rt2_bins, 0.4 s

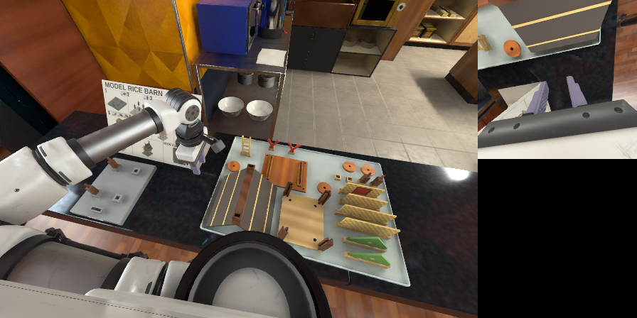R 571 183 172, 1 1 -100, -100 9 -1, 36. Base. Head 8 52. Camera 244 10 650, 61 9 -79, 14 -99 0

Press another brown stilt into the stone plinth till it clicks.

0 143 53 128 128 128 128 171 128 128 128 128 128
